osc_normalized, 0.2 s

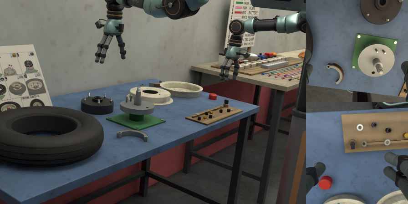R 362 -464 156, 1 7 -100, 11 99 7, 86, tips 0 -56 146, 12 48 147, -12 48 147. L 638 92 256, 0 0 -100, 0 -100 0, 126, tips 0 75 145, 12 -74 147, -12 -74 147. Base. Camera -304 1337 528, 49 -83 -27, -84 -53 9

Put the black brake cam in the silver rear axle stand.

[0.003, 0.000, -0.046, 0.000, 0.000, 0.000, -0.10, 0.000, 0.032, 0.000, 0.000, -0.048, -0.001, 0.000, -0.048, -0.001, 0.000, 0.000, 0.000, 0.000, 0.000, 0.000, -1.00, 0.000, 0.000, 0.000, 0.000, 0.000, 0.000, 0.000, 0.000, 0.000, 0.000, 0.000, 0.000]
